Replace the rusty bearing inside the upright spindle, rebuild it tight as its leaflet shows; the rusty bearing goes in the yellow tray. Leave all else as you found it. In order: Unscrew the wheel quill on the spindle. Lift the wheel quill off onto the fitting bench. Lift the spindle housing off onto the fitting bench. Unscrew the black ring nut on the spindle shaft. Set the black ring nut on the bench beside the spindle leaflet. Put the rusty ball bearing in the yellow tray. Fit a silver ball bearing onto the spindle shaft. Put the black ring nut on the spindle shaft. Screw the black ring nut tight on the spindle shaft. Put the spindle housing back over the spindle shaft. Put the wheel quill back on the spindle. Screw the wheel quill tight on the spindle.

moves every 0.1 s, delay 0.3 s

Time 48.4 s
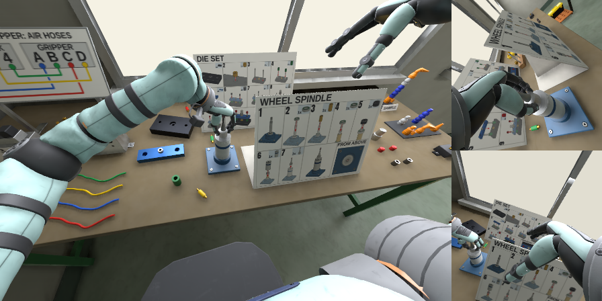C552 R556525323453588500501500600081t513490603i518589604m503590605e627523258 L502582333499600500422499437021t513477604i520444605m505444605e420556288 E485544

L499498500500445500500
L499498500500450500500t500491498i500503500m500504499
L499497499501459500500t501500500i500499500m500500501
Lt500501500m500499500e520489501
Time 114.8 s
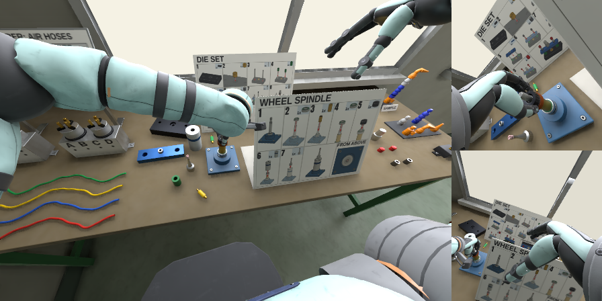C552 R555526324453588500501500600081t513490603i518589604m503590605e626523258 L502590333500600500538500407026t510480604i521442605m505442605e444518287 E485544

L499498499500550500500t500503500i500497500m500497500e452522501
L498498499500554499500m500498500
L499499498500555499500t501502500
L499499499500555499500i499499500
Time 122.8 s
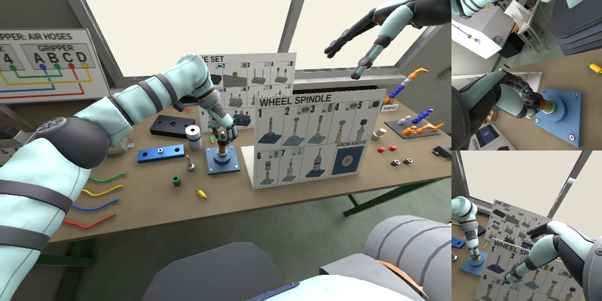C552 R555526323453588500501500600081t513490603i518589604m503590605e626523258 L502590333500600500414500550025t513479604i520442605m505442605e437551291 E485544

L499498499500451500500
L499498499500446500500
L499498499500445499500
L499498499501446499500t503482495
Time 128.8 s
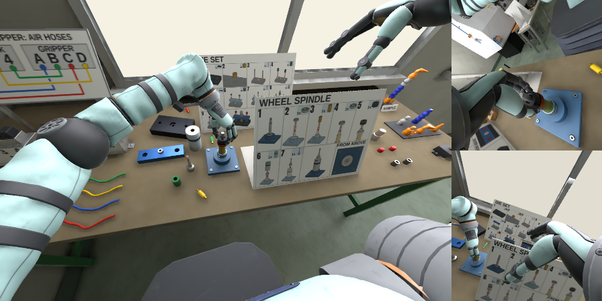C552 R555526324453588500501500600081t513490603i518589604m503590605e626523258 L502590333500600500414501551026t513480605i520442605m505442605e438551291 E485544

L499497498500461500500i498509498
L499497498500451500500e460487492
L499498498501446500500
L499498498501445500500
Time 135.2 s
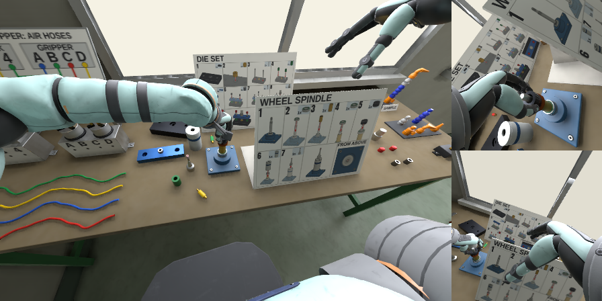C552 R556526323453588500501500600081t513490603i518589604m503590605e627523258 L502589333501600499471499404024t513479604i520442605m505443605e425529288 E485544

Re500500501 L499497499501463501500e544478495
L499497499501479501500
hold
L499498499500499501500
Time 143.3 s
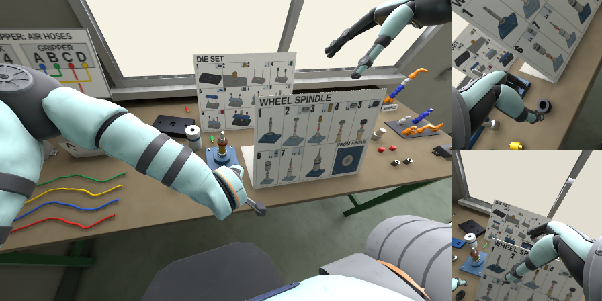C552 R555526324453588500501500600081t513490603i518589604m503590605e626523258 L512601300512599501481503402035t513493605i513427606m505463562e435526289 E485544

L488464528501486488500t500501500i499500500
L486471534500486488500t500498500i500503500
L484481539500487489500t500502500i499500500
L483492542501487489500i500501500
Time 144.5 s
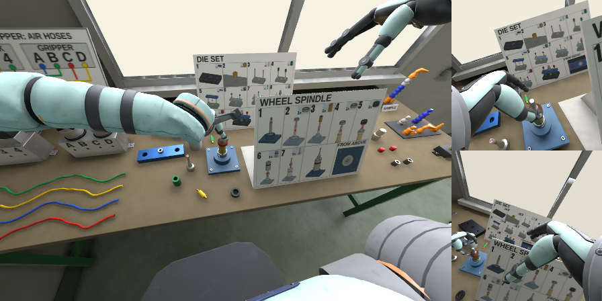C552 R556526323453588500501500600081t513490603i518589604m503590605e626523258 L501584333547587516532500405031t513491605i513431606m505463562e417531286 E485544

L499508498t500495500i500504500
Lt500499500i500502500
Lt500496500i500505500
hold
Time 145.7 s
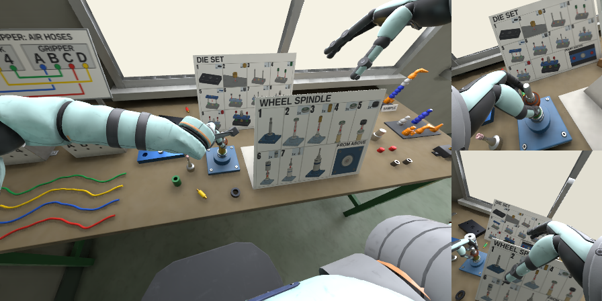C552 R555526324453588500501500600081t513490603i518589604m503590605e626523258 L501592333547586516532500405018t513482604i513441605m505463560e418534287 E485544

L499470498m500500497
L493468497
L485464495
L475462491m500500498
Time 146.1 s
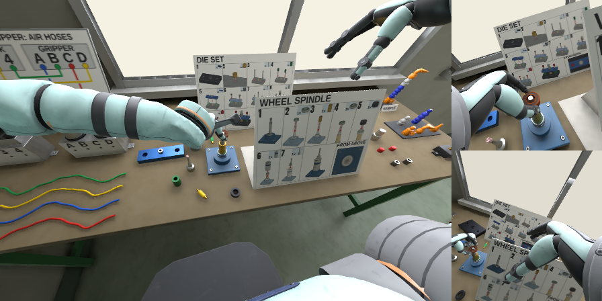C552 R555526324453588500501500600081t513490603i518589604m503590605e626524258 L501581333547586517532501405018t513482604i512441605m505463557e417527285 E485544

L467464488
L462467487
L460468486m500499498
L460470486
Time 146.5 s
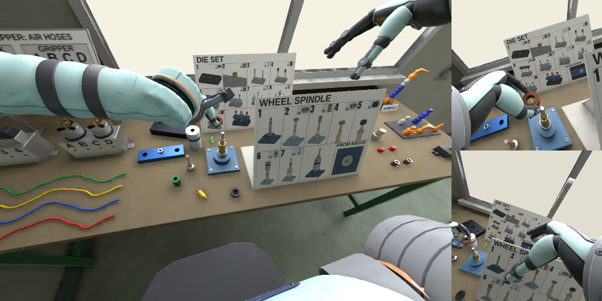C552 R555526324453588500501500600081t513490603i518589604m503590605e626523258 L493566331548586517532501405018t513482604i512441605m505463555e407518278 E485544

L460470487
L463471488
L468472490
L477477493
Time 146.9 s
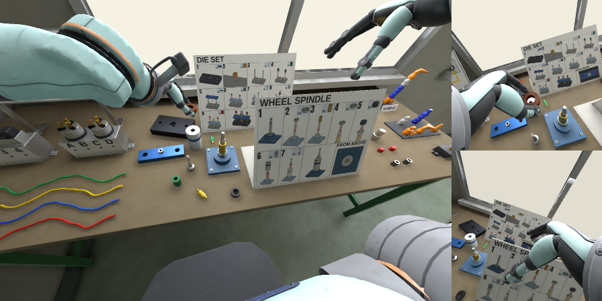C552 R556526324453588500501500600081t513490603i518589604m503590605e627524258 L476553326548586517532501405018t513482604i512441605m505462552e393513264 E485544

L485483496
L492489498
hold
hold
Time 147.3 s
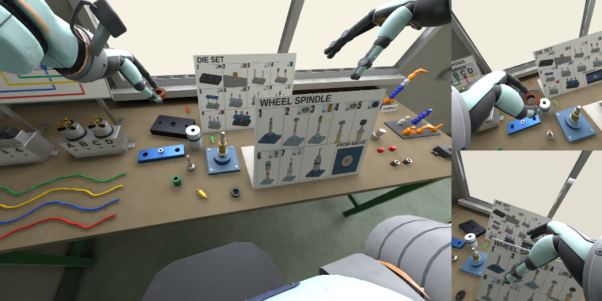C552 R556526324453588500501500600081t513490603i518589604m503590605e627524258 L464542323548586517532501405018t513482604i512441605m505462552e386511254 E485544

hold
hold
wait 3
B500495499
B500487497
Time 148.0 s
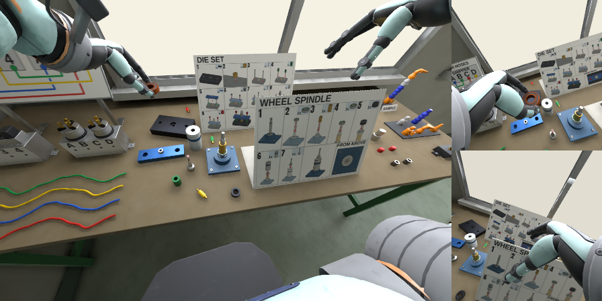C552 R556526324453588500501500600081t513490603i518589604m503590605e627524258 L463541322548586516532500405018t513482604i512441605m505462552e386511254 E485544

B500480495
B500473493
B500465492
B500458490
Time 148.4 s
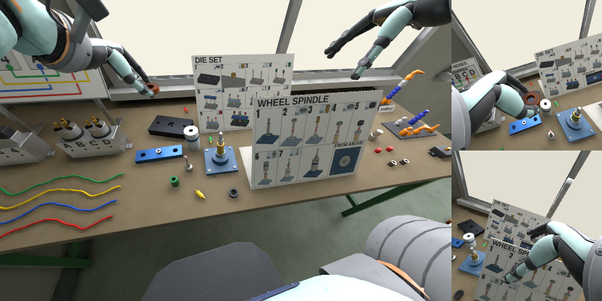C552 R556526324453588500501500600081t513490603i518589604m503590605e628524259 L463541322548586517532500405018t513482604i512441605m505462552e388511254 E485544

B500452488
B500447487
B500442486
B500438485
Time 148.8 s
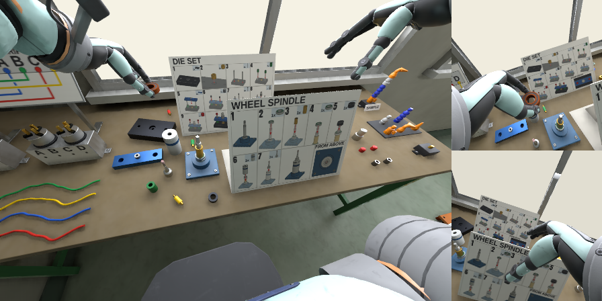C552 R556526324453588500501500600081t513490603i518589604m503590605e627524258 L463541322548586516532500405018t513482604i512441605m505462552e387511254 E485544

B500435484
Lt500488498 B499432484
B499430483
B500430483
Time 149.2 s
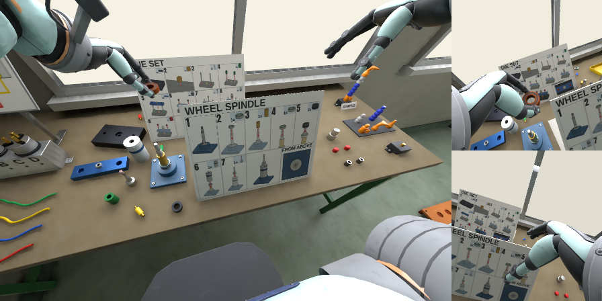C552 R556526324453588500501500600081t513490603i518589604m503590605e627524258 L463541322548586516532500405018t513482604i512441605m505462552e386511254 E485544

B500429483
B499430483
B499433483
B500436484
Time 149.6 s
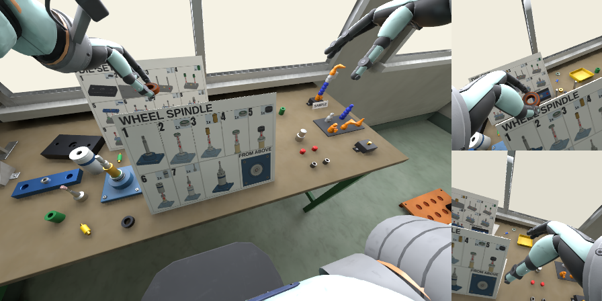C552 R556526324453588500501500600081t513490603i518589604m503590605e627524258 L463541322547586516532500405018t513482604i512441605m505462552e386511254 E485544

B500439485
B500443486
B500447487
B500453489
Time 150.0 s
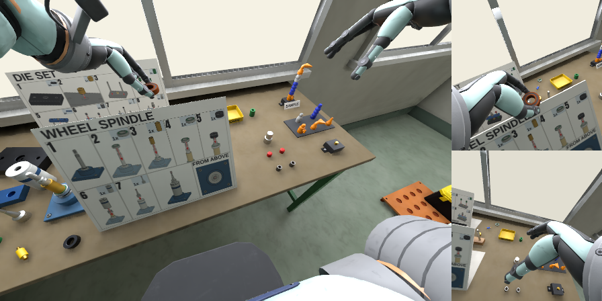C552 R555526324453588500501500600081t513490603i518589604m503590605e626523258 L463541322547587516532500405018t513482604i512441605m505462552e385511253 E485544

B500460491
B500467492
B500474493
B500482495
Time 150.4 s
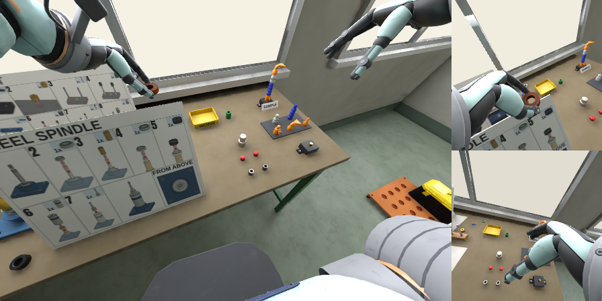C552 R555526324452588500501500600081t513490603i518589604m503590605e625523258 L463541322547587516532500405018t513482604i512441605m505462552e384511253 E485544

B500489498
B500495499
B502495498
B505488496
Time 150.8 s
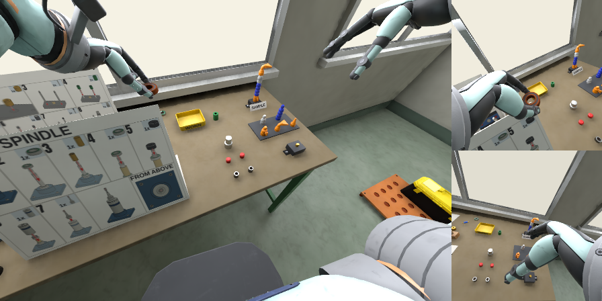C552 R555526324453588500501500600081t513490603i518589604m503590605e625523258 L462541322547587516532500405018t513482604i512441605m505462552e385511253 E485544

B507480494
B509472492
B512464489
B515458487
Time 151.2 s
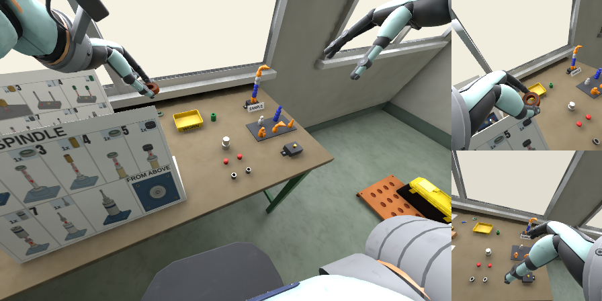C552 R556526324453588500501500600081t513490603i518589604m503590605e629524259 L463541323548586517532500405018t513482604i512441605m505462552e388511255 E485544

B516452486
B518447484
B519443482
B520439481
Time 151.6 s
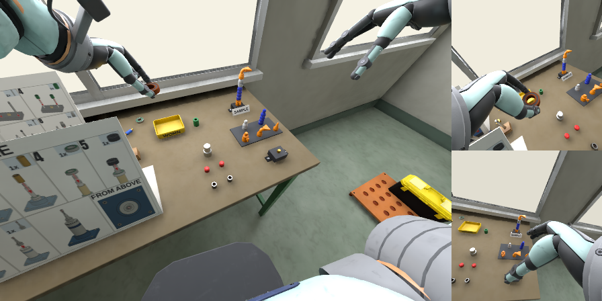C552 R556526324453588500501500600081t513490603i518589604m503590605e627524259 L463541323548586516532500405018t513482604i512441605m505462552e386511254 E485544

B521436480
B522435480
B522434480
B522434480
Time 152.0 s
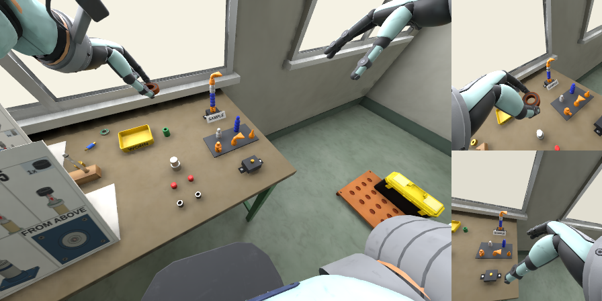C552 R556526324453588500501500600081t513490603i518589604m503590605e627524258 L463541322548586516532500405018t513482604i512441605m505462552e387511254 E485544

B521436480
B520438481
B519441482
B518446484
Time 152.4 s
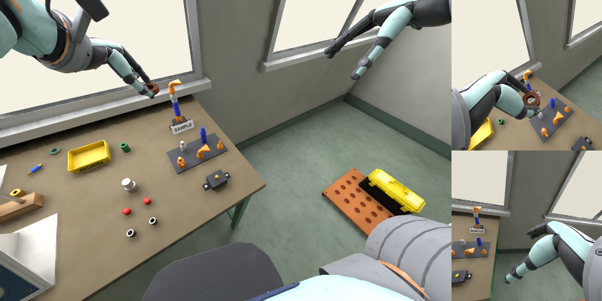C552 R556526324453588500501500600081t513490603i518589604m503590605e626524258 L463541322547587516532500405018t513482604i512441605m505462552e386510253 E485544

B517451485
B515457487
B512463489
B510470491
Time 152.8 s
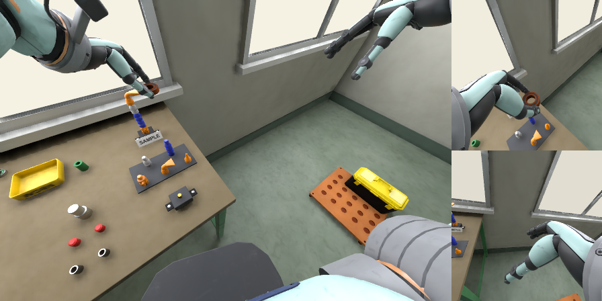C552 R555526324453588500501500600081t513490603i518589604m503590605e626523258 L463541322547587516532500405018t513482604i512441605m505462552e385511253 E485544

B508478493
B505486495
B502493498
hold
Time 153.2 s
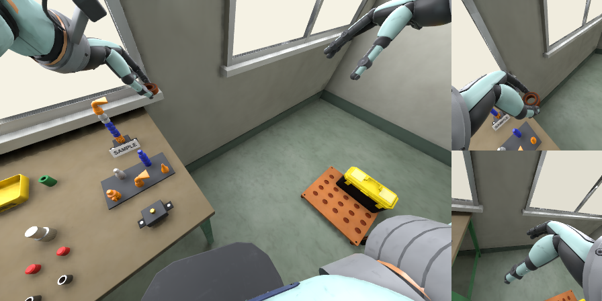C552 R555526323453588500501500600081t513490603i518589604m503590605e625523258 L463541322547587516532500405018t513482604i512441605m505462552e385511253 E485544

hold
hold
hold
hold
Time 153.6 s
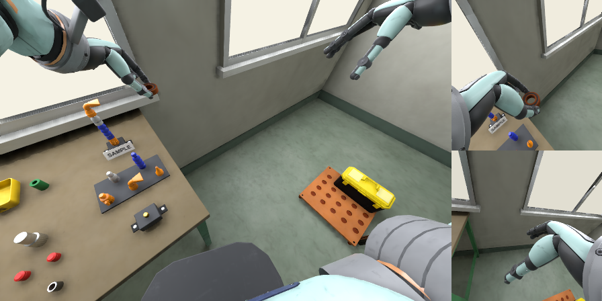C552 R555526324453588500501500600081t513490603i518589604m503590605e627523258 L463541322548586517532500405018t513482604i512441605m505462552e386511253 E485544

hold
hold
hold
E505500
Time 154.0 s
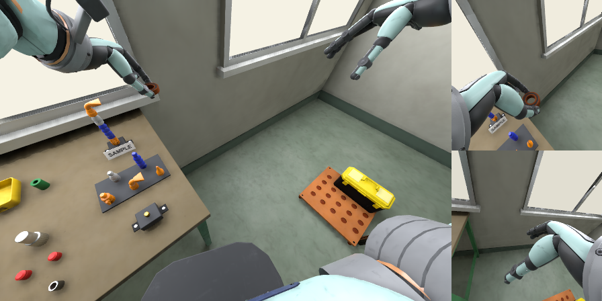C552 R556526324453588500501500600081t513490603i518589604m503590605e626524258 L463541322547586516532500405018t513482604i512441605m505462552e386511254 E485544

E526500
E558500
E591500
E613500
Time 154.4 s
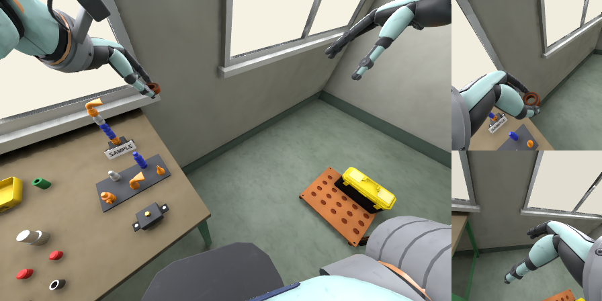C552 R558526322453588502504500600081t513490603i518589604m503590605e628524254 L466541323548586515529500404018t513482604i512441605m505462552e387511257 E486544

E619500
E607500
E578500
hold
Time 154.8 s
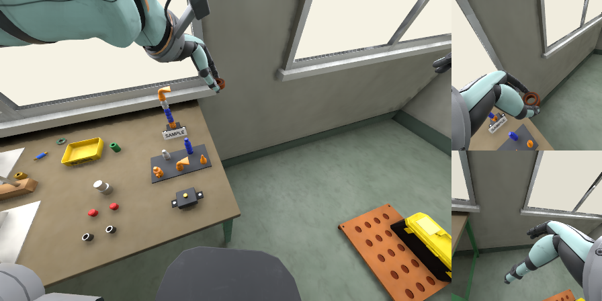C552 R592526289458588521545500589081t513490603i518589604m503590605e627523199 L509541329550586494487500401018t513482604i512441605m505462552e409511302 E511544

hold
hold
hold
hold
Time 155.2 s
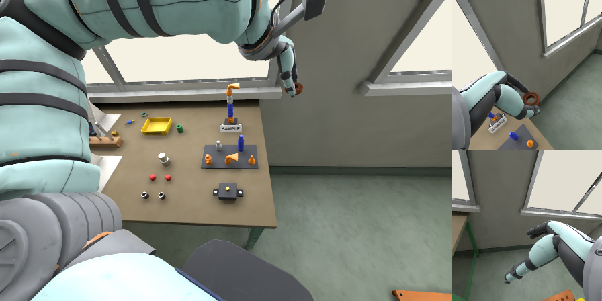C551 R605526263465588531567500574081t513490603i518589604m503590605e614524167 L535541323546586481461500408018t513482604i512441605m505462552e431511323 E527544

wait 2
L491499503500498500500
L482501508500495500500
L472506514500492500500
L463510518500490500500
